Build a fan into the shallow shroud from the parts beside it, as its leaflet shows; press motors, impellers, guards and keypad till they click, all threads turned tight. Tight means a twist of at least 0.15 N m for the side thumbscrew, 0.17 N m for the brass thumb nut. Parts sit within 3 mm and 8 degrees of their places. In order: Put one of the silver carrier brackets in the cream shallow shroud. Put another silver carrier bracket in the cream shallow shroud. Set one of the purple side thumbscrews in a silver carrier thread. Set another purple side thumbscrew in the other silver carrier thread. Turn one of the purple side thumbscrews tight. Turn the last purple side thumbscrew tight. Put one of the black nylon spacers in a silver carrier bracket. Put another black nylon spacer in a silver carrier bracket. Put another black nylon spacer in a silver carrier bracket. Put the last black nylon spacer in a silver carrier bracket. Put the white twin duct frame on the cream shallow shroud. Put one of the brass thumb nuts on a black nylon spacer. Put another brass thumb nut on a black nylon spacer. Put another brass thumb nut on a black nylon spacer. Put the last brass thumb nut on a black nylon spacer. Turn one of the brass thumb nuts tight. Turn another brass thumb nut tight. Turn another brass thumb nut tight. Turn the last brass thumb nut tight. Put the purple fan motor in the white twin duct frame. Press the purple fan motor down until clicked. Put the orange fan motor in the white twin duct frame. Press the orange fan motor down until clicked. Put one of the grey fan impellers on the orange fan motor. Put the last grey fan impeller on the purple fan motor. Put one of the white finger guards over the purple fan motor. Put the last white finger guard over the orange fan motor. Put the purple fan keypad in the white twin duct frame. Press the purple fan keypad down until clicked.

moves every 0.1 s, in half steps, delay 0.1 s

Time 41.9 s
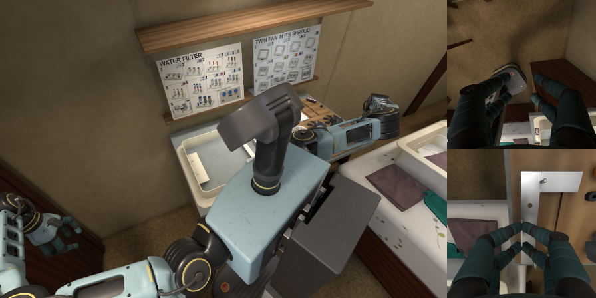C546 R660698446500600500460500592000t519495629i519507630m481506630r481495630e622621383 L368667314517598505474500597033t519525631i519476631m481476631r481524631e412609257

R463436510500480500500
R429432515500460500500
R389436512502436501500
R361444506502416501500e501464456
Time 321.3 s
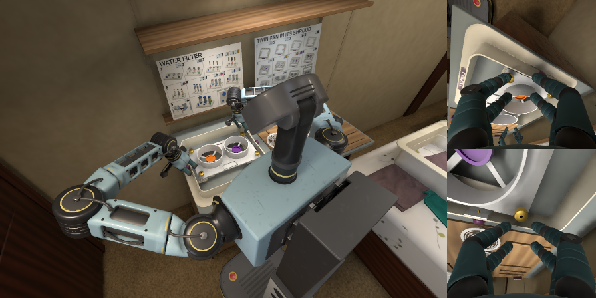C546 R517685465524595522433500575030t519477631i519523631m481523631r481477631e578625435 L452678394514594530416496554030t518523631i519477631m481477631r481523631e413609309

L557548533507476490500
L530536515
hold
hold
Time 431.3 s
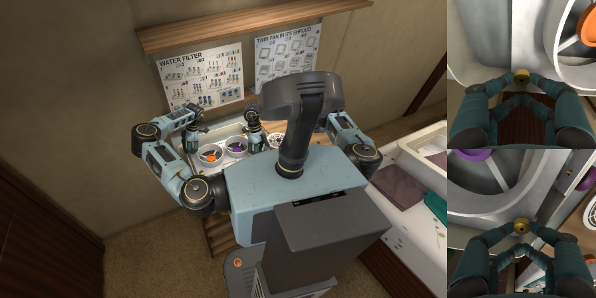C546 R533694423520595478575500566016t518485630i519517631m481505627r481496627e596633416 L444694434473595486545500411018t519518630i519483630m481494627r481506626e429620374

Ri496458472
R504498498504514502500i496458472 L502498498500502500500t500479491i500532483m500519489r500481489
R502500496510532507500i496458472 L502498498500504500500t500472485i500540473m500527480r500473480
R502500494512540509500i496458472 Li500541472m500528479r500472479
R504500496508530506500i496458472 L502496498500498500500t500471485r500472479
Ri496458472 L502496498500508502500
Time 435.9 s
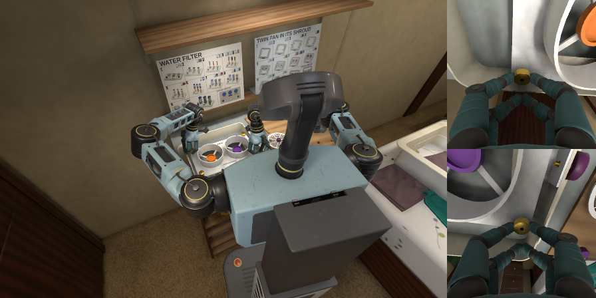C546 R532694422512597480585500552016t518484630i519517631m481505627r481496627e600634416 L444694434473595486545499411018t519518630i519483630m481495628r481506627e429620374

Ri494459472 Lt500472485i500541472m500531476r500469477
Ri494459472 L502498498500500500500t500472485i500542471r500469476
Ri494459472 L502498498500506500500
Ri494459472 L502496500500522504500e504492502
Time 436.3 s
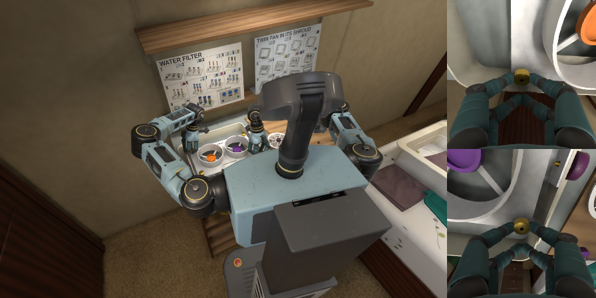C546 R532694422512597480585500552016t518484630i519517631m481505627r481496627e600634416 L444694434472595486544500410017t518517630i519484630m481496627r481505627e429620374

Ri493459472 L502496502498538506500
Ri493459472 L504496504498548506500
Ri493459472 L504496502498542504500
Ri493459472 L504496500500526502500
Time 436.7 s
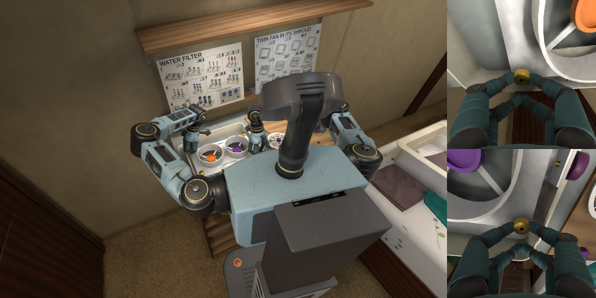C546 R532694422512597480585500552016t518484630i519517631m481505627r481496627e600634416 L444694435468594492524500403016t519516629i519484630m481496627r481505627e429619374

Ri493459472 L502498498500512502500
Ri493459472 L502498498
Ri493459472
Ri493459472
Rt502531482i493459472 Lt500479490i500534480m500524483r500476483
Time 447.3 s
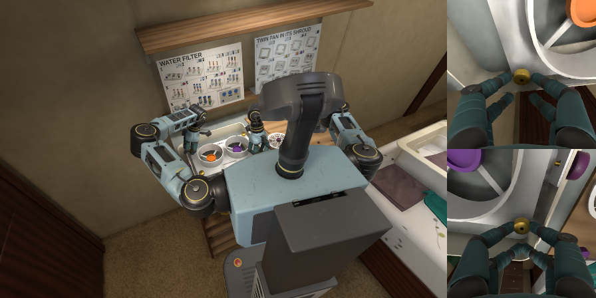C546 R532694422512597480585500552016t519484630i519517631m481505627r481496627e600634416 L444694435468594492524499403029t519522631i519477631m481479631r481521631e429620374

Ri491459473 L502500494502468496500
Ri491459473 Lm500499500r500501500
Ri491459473 L502498498500496500500
Ri491459473 Lt500494500i500511500m500510500r500490500
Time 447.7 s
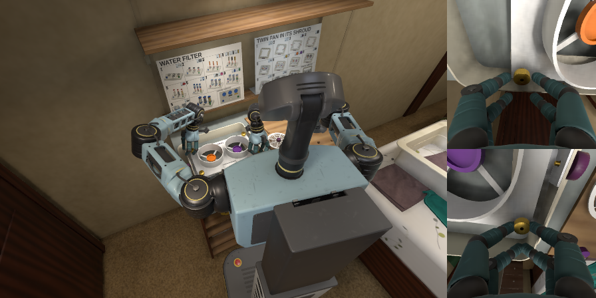C546 R532694422512597480585500552016t519484630i519517631m481505627r481496627e600634416 L444694434473595486544500410030t519523631i519477631m481478631r481522631e429621374

Ri491459473 L502498498500500500500
Ri491459473 Lt500494500i500506500m500505500r500496500
Ri491459473 Lt500499499i500500499m500504500r500496500
Ri491459473 L502498498500502500500t500493497i500511496m500507497r500493497
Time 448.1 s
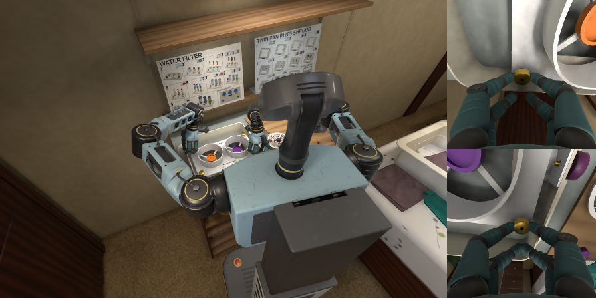C546 R532694422512597480585500552016t519484630i519517631m481505627r481496627e600634416 L444694434473595486544499410021t519519632i519482632m481485631r481515631e429621374

Ri491459473 L502498498500500500500t500487495i500520492m500515493r500485493
Ri491459473 L502498498500498500500t500484493i500526488m500520489r500481490
Ri491459473 Li500525489m500515493r500486493
Ri491459473 Lt500484494m500512494
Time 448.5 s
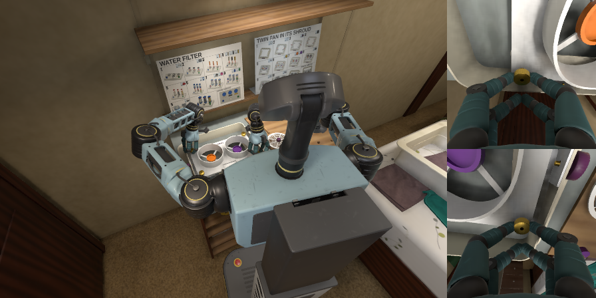C546 R532694422512597480585500552016t519484630i519517631m481505627r481496627e600634416 L444694434473595486544499410018t519518631i519483631m481495627r481506627e429621374

Ri491459473
Ri491459473
Ri491459473
Ri491459473 Lt500481492i500529485m500516491r500484491
Ri491459473 L502498498500502500500t500472486i500541474m500527481r500473481
Ri491459473 Lt500470484i500543469m500530477r500470477
Ri491459473 Li500543469r500470477
Ri491459473 L504498498500500502500
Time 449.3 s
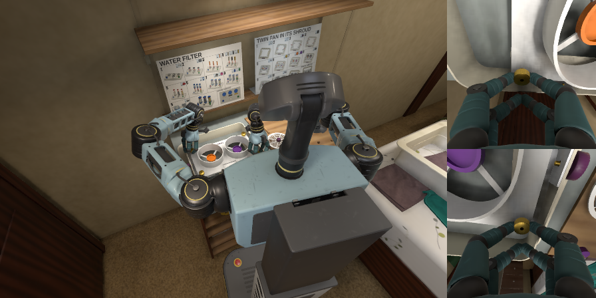C546 R532694422512597480585500552016t519484630i519517631m481505627r481496627e600634416 L444694434473595486544499410017t519517631i519484631m481495627r481505627e429621374

Ri491459473 L504496500500518504500i500543469e506492504
Ri491459473 L502496502498540506500
Ri491459473 L502496504498558506500
Ri491459473 L502496506500562506500
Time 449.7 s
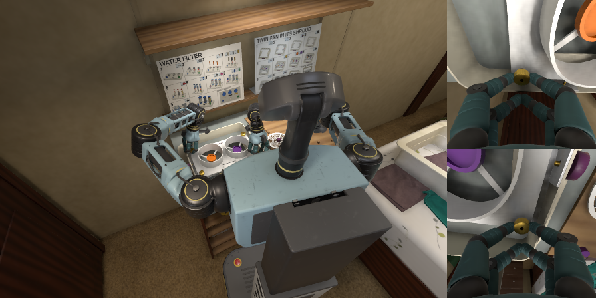C546 R532694422512597480585500552016t519484630i519517631m481505627r481496627e600634416 L444694435470595488535500406017t519517630i519484631m481495627r481505627e429620374

Ri491459473 L502496504500546504500
Ri491459473
Ri491459473
Ri491459473
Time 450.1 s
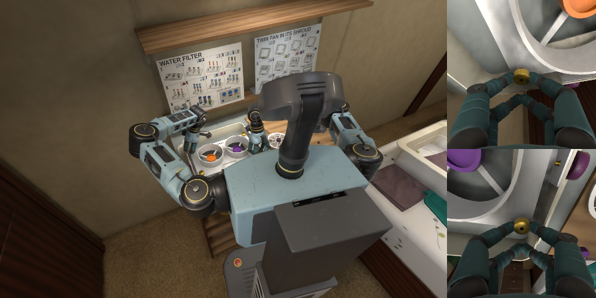C546 R532694422512597480585500552016t519484630i519517631m481505627r481496627e600634416 L444694436466594497508500400016t520516630i519484631m481495627r481505627e428619373

Ri491459473 L504498498
Ri491459473
Ri491459473 L504498498500502500500t499485494i500525488m500517490r500483490
Ri491459473 L502498498500506500500t500501500i500501500m500499500r500500501
Ri491459473 Lt500502500i500498500m500498500r500502500
Ri491459473 L502498498500502500500t500504500i500496500m500496500r500504500
Ri491459473 Lt499506500i500495499m500490501r500510501
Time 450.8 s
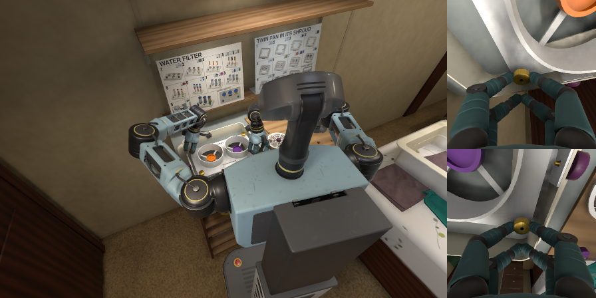C546 R532694422512597480585500552016t519484630i519517631m481505627r481496627e600634416 L444694436466594498506500400020t520518630i519482632m481493628r481507628e428619373

Ri491459473 L502498498500500500500t499507500i500495499m500488502r500512502
Ri491459473 L502498498500500500500t499502501i500497500m500489503r500511503
Ri491459473 L502498498500494500500i500499500m500492502r500508502
Ri491459473 L502498496500480500500
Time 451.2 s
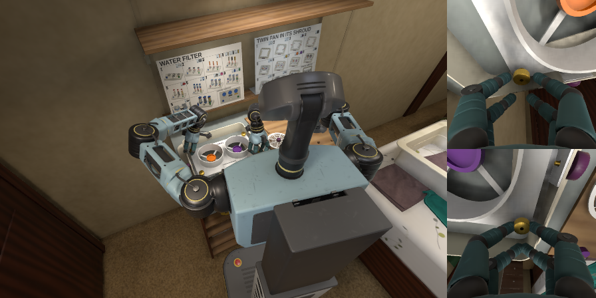C546 R532694422512597480585500552016t519484630i519517631m481505627r481496627e600634416 L444694436466594498506499400032t519525630i519477631m481482630r481517629e428619373

Ri491459473 L502498494500464498500m500497501r500503501
Ri491459473 L504498492502452496500
Ri491459473 L502498492502446494500
Ri491459473 L502498492502452494500r500501500
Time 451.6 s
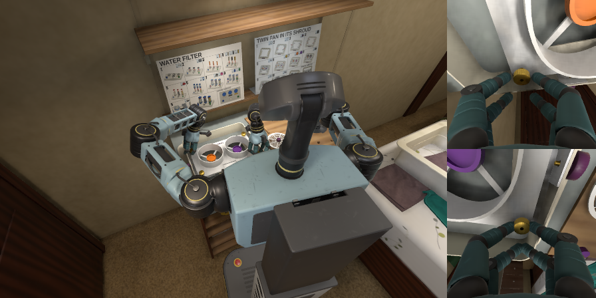C546 R532694422512597480585500552016t519484630i519517631m481505627r481496627e600634416 L444694435468594492522500402030t519523631i519477631m481478631r481522631e429619374

Ri491459473 L502498494502466496500
Ri491459473
Ri491459473
Ri491459473 Lt500489500i500511500m500511500r500489500
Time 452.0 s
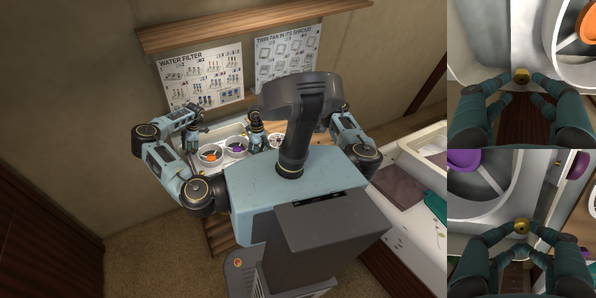C546 R532694422512597480585500552016t519484630i519517631m481505627r481496627e600634416 L444694434473595487544500410030t519523631i519477631m481477631r481523631e429620374

Ri491459473 L502500498500500500500t500496499i500506499m500506499r500494499
Ri491459473 Lt500491497i500514495m500515495r500486495
Ri491459473 L502500498500502500500t500488495i500519492m500518492r500482492
Ri491459473 L502498498
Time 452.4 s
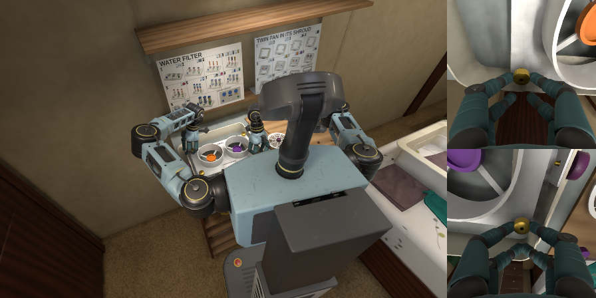C546 R532694422512597480585500552016t519484630i519517631m481505627r481496627e600634416 L444694434473595486544500410021t519518631i519482631m481486630r481515630e429620374

Ri491459473 L502496498500498500500t500487496i500519493m500510496
Ri491459473 Lt500487495i500520492r500492497
Ri491459473 Lt500486494i500521491m500509495r500491496
Ri491459473 Lt500485494i500522491m500510495r500490496
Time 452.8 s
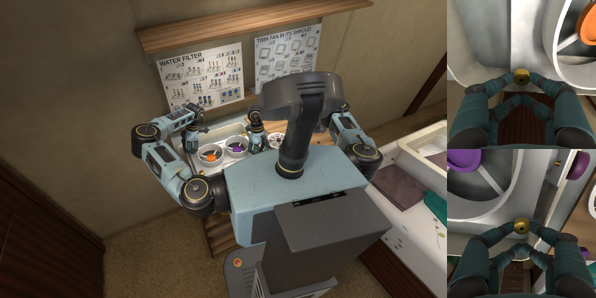C546 R532694422512597480585500552016t519484630i519517631m481505627r481496627e600634416 L444694434473595486544500410019t519517631i519483630m481494627r481506627e429620374

Ri491459473
Ri491459473 Lr500490495
Ri491459473
Ri491459473
Ri491459473
Ri491459473
Ri491459473
Ri491459473
Ri491459473
Ri491459473
Ri491459473
Ri491459473
Ri491459473 Lt500482493i500526487m500514492r500486492
Ri491459473 L502496498500500500500t500473486i500538476m500526482r500475482
Ri491459473 L502496498500502500500t500471484i500541472m500529478r500472479
Ri491459473 Lt500470483i500542471r500471478
Ri491459473 Lm500529478
Ri491459473 L502496500500514504500t500471484
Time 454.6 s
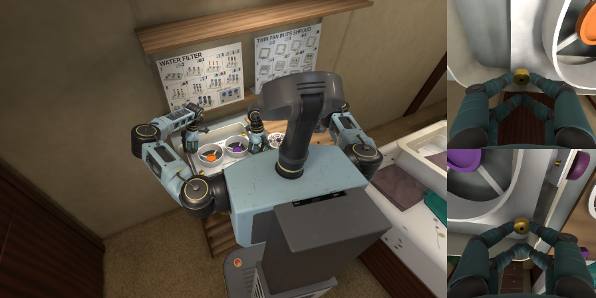C546 R532694422512597480585500552016t519484630i519517631m481505627r481496627e600634416 L444694434473595486543499410017t519516630i519483630m481495627r481505626e429620374

Ri491459473 L502494502498532506500
Ri491459473 L502494504498548506500
Ri491459473 L502494504498552506500
Ri491459473 L504496502500538504500e498490496
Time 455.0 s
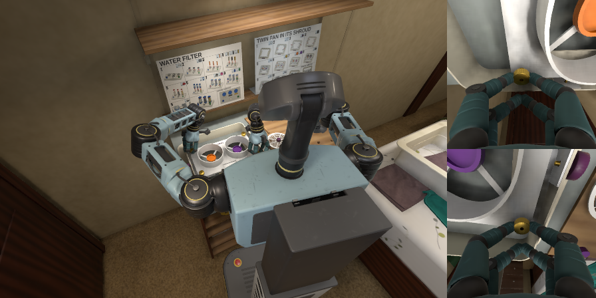C546 R532694422512597480585500552016t519484630i519517631m481505627r481496627e600634416 L444694435469594490530500405016t519516630i519483630m481495627r481505626e429620374

Ri491459473
Ri491459473
Ri491459473
Ri491459473
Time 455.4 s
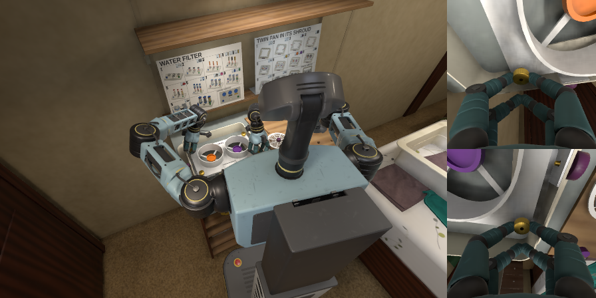C546 R532694422512597480585500552016t519484630i519517631m481505627r481496627e600634416 L444694436466594495514500401016t519515630i519483631m481495627r481505626e428619374

Ri491459473
Ri491459473 L504496500500510500500
Ri491459473 L504496502500524500500
Ri491459473 L504496502500536500500
Ri491459473 L502496504500542500500
Ri491459473 L502496502500538500500
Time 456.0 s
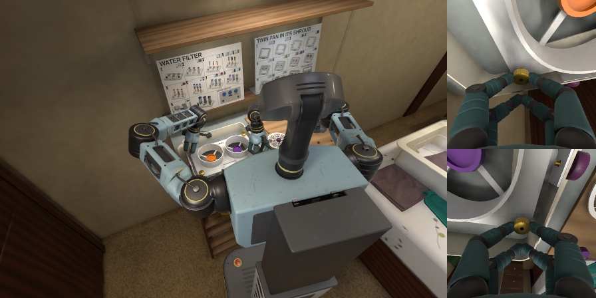C546 R532694422512597480585500552016t519484630i519517631m481505627r481496627e600634416 L444694436465594498504500400016t520516630i519483631m481495627r481505626e428618373

Ri491459473
Ri491459473 Lt499472485i500543469
Ri491459473
Ri491459473
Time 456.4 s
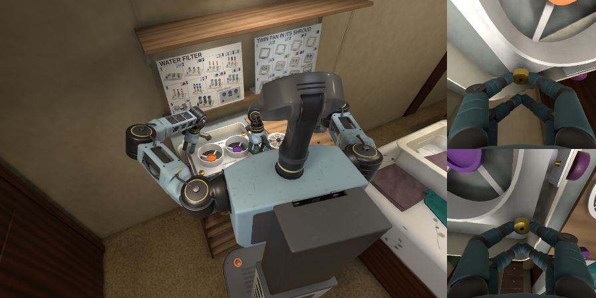C546 R532694422512597480585500552016t519484630i519517631m481505627r481496627e600634416 L444694437466594504488500401016t520515629i519483631m481495627r481505626e426618371

Ri491459473
Rt501524487i496465480m500476483r500524483 Lt499479490i500535479m500523484r500477484
R502498498502506500500t500509497i497488496m500491496r500509496 L504496498498504500500t499493498i500513496m500508496r500492496
Rt500499500i500501500m500501500r500499500 L502496498498506500500t500501500i500499500m500499500r500501500
Rt500497500i500503500m500503500r500497500 L502498498500504500500t500503500i500497500m500497500r500503500
R504500498500500500500t500496500i500504500m500504500r500496500 L502498498t500503500i500497499m500497500r500503500
R502500498500500500500
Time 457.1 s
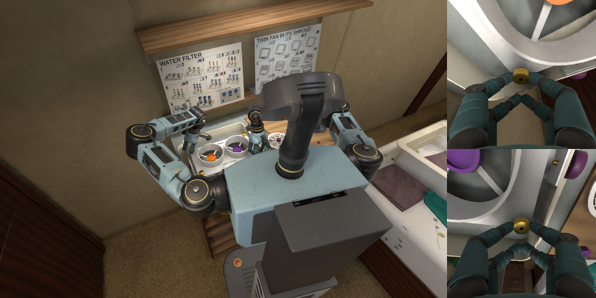C546 R532694422512597480587499550022t519481631i519519631m481508628r481493628e600634416 L444693437466594504486499401022t520518630i519480632m481493627r481507627e426618371

R502496498500502500500 L502494498498502500500
R500476498500502500500t500501500i500499500 L502474498500500500500m500493501r500506501
R506454498500500502500t500497500i500503500m500508501r500491501 L500450498502496498500t499504501i500497500m500488503r500512503
R528446495504502502500i500503500m500511502r500488502 L492426492506480496500t499505501m500487503r500513503
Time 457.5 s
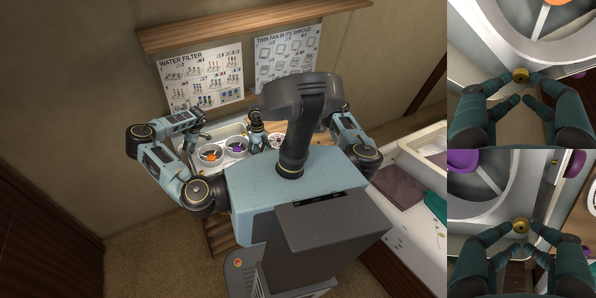C546 R533693422512597480587499550026t519479631i519521631m481510628r481491628e600633416 L444692437466594504486499401025t520519630i519479631m481490627r481510627e426618371

R560452493508508502500t500496500i500504500m500511502r500488502 L483414485510462493500t499504501r500510503
R603472491514518505500m500508502r500491502 L473418477517438487500m500494501
R637490489518524505500m500505501 L467430474521418483500r500503501
R661508486522528507500m500503501 L463446472523406481500m500498501e472488458
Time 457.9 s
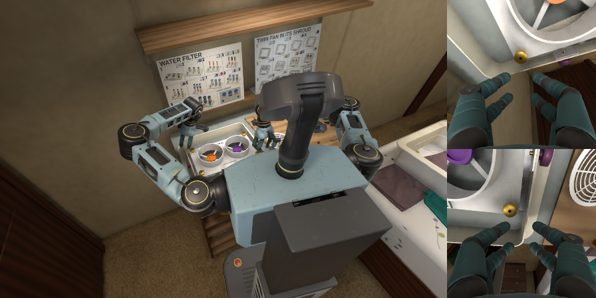C546 R540685422509598484589499546033t519475631i519524631m481521630r481479630e610630414 L441680435469595503504505400032t519524631i519476631m481478630r481522631e423613366

R669518485522530507500 L462458470521402481500e472492456
R663526482518528507500r500499500 L460468470519400481500r500501500e474496459
R649528484516524507500m500501500r500499500 L460474470517398481500e476502461
R625528486510516505500 L458478470515398483500e478504463
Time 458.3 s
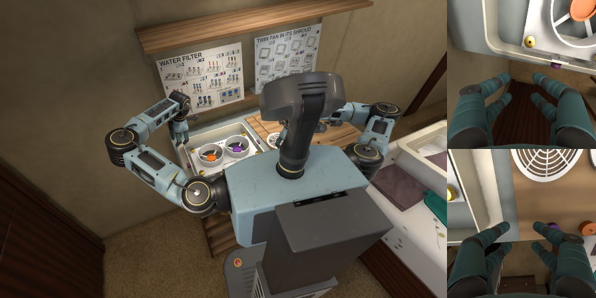C546 R567687421502600495595499531034t519475631i519525631m481524631r481476631e638630398 L435672430479598501557514419032t519524631i519476631m481476631r481524631e418612359

R597524491506510502500 L458482470511398483500
R560516493 L458484470509398482500
R528508495502502498500 L456486470507398482500
R508502498 L456488470503398484500
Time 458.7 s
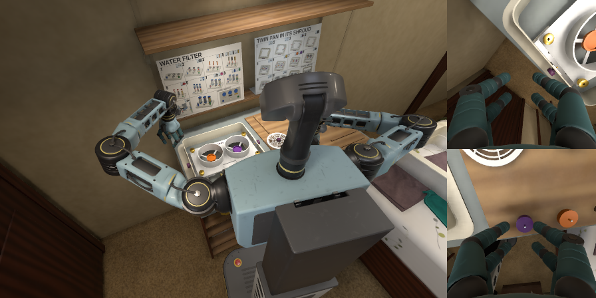C546 R585692419499600500597501523034t519475631i519525631m481525631r481475631e651629381 L429668425489599499594510467032t519524631i519476631m481476631r481524631e414613352

L454490468501396484500
L454492466497396486500
L454492466495396486500e490504469
L454492464493398488500
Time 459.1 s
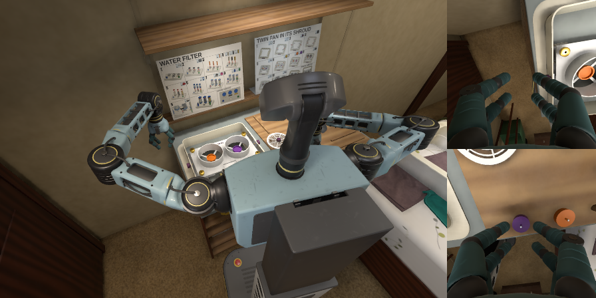C546 R586692419500600500597500523034t519475631i519525631m481525631r481475631e652629380 L421667420500600498596500527032t519524631i519476631m481476631r481524631e411615345

L452494463491398487500
L450498463489404489500
L450500463489414489500
L452502463488430491500
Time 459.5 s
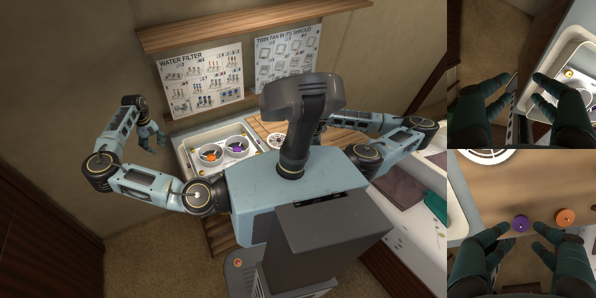C546 R586692419500600500597500523034t519475631i519525631m481525631r481475631e652630380 L413666414510599496564497577032t519524631i519476631m481476631r481524631e409616340

L456504466490448493500
L469504474492468498500
L485502485
hold
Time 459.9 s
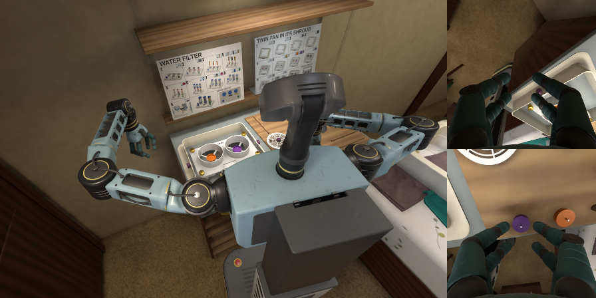C546 R586692419500600500597500523034t519475631i519525631m481525631r481475631e652630380 L406667409517598495534499594032t519524631i519476631m481476631r481524631e408618336

hold
hold
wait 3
R500500498 L500500500
hold
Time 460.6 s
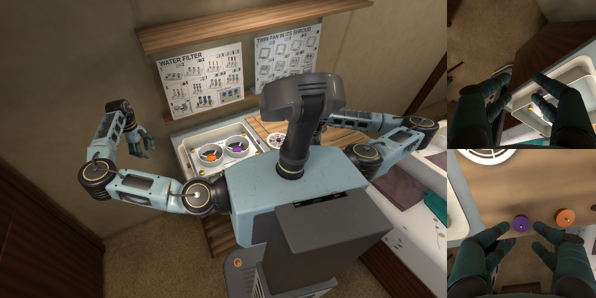C546 R586692419500600500597500523034t519475631i519525631m481525631r481475631e652630380 L405667408516598494532500595032t519524631i519476631m481476631r481524631e408618336

hold
hold
hold
R500516498
R500534498
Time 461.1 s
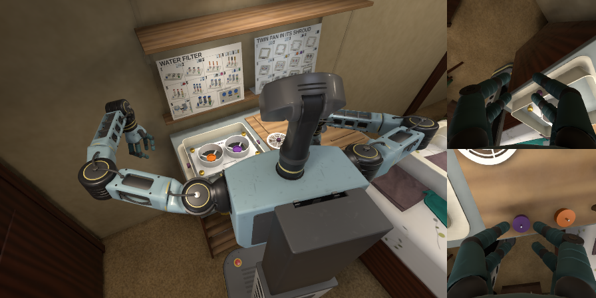C546 R586692419500600500597500523034t519475631i519525631m481525631r481475631e652630380 L405667408516598494532500595032t519524631i519476631m481476631r481524631e408618336

R500552498
R502558498t500505500i500495500m500495500r500505500
R502552498t500503500i500498500m500499500r500502500
R502540498t500506499i500490498m500490498r500510498
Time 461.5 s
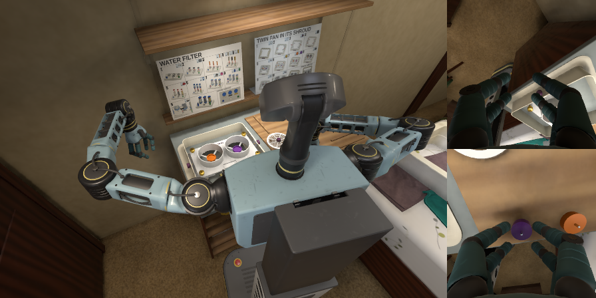C546 R586700419500600500597500523030t519477631i519523631m481523631r481477631e651631381 L405667408516598494532500595032t519524631i519476631m481476631r481524631e408618336

R500524498t500504500i500496500m500496500r500504500
R500510498t500504501i500496501r500504501
Rt500503501i500502501m500501501r500497501
Rt500503499i500493498m500493498r500507498
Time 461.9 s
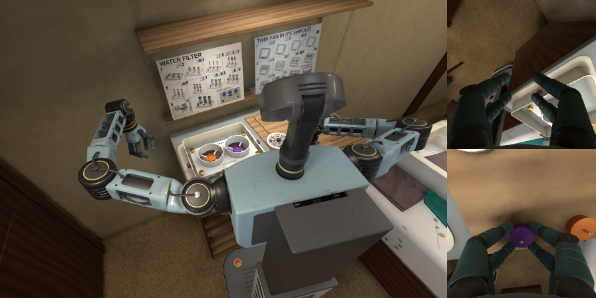C546 R586705419500600500597500523021t519482631i519519631m481519630r481482631e651633382 L405667408516598494532500595032t519524631i519476631m481476631r481524631e408618336

Rt500508496i500484493m500484494r500515494
Rt500509496i500483493m500484494r500516494
R500486498
R496462500
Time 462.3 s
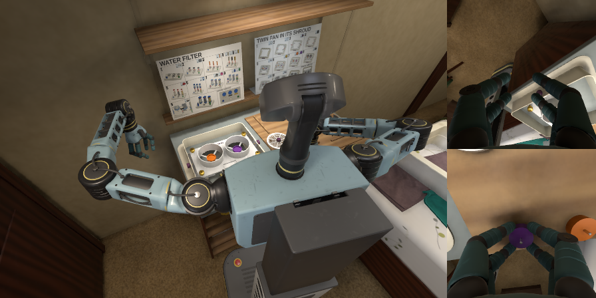C546 R586705419500600500597500523016t519484630i519516630m481515630r481484630e651633382 L405667408516598494532500595032t519524631i519476631m481476631r481524631e408618336

R476434505r500515494
R443414513500498500500t499508497i500485494
R407412521498496500500t499510496i500483493m500485494r500517493e443482585
R376420530498494500500t499511495i500481491m500482492r500519491
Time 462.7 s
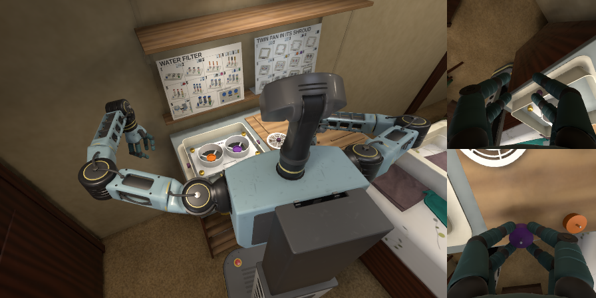C546 R580694420500600500597500524015t519484630i519516630m481515630r481484630e649631384 L405667408516599494532500595032t519524631i519476631m481476631r481524631e408618336

R358436535500492500500t500512495i500480491r500520491 L500500498
R348450534500492500500
R344464534500492502500m500481491
R342472534500492502500
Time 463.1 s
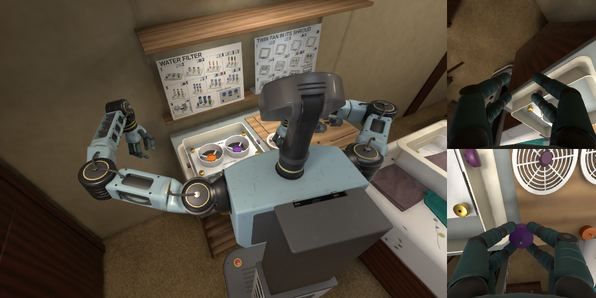C546 R557683426501600499596499528014t519485629i519515630m481514629r481485630e633629402 L405667408516599494532500595032t519524631i519476631m481476631r481524631e408618336

R342482536502492502500
R342488536502492502500
R344496536502492502500
R352502534502492502500
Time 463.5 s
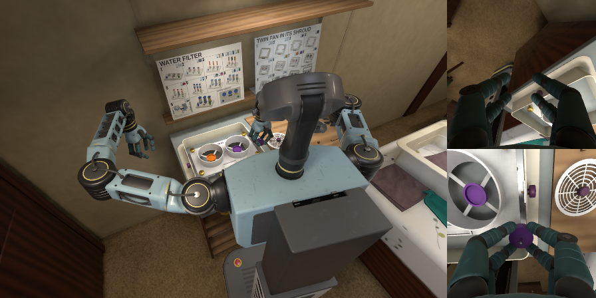C546 R530680432501600499595499532014t520485629i519515630m481514629r481485630e607628415 L405667408516599494532500595032t519524631i519476631m481476631r481524631e408618336

R372512529
R401522523504496504500
R435538517504496504500
R467554510
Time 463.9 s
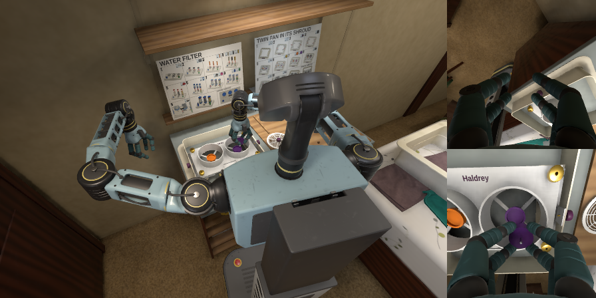C546 R508682437501600499593499536014t520485629i519515630m481514629r481485630e583628416 L404667408516598494532500595032t519524631i519476631m481476631r481524631e408618336

R490554505
R502538502
hold
hold
